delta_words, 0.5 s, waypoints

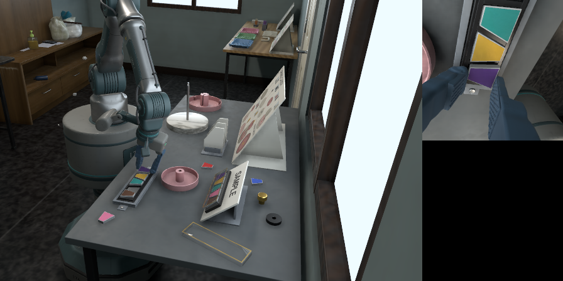R -197 611 1021, -22 94 27, -95 -27 16, 34. Base. Camera 648, 2 45 89, 100 -5 0

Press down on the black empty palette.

R down 6 tipnear 1 tipright 6 open 12 B500500500
